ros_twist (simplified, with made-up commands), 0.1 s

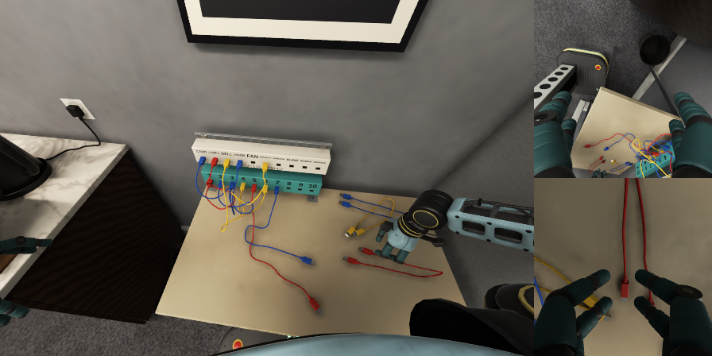R 285 -403 848, 0 0 -100, -85 52 0, 27, tips 19 -22 131, 19 21 131, -19 21 132, -19 -21 131. L 303 438 1021, 5 -26 -96, 99 16 1, 112, tips 19 66 131, 19 -66 131, -19 -66 131, -19 66 131. Base. Camera 126 -13 1447, 63 -11 -77, -17 -99 0

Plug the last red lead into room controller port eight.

right_twist: {linear: {x: 0.001, y: -0.006, z: -0.012}, angular: {x: 0.00, y: 0.00, z: 0.00}}
right_gripper: {position: 0.027}
right_thumb: {thumb_x: 0.000, thumb_y: 0.000, thumb_z: 0.000}
right_index: {index_x: 0.000, index_y: 0.000, index_z: 0.000}
right_middle: {middle_x: 0.000, middle_y: 0.000, middle_z: 0.000}
right_ring: {ring_x: 0.000, ring_y: 0.000, ring_z: 0.000}
left_twist: {linear: {x: 0.000, y: 0.000, z: 0.000}, angular: {x: 0.00, y: 0.00, z: 0.00}}
left_gripper: {position: 0.112}
left_thumb: {thumb_x: 0.000, thumb_y: 0.000, thumb_z: 0.000}
left_index: {index_x: 0.000, index_y: 0.000, index_z: 0.000}
left_middle: {middle_x: 0.000, middle_y: 0.000, middle_z: 0.000}
left_ring: {ring_x: 0.000, ring_y: 0.000, ring_z: 0.000}
cmd_vel: {linear: {x: 0.000, y: 0.000}, angular: {z: 0.00}}
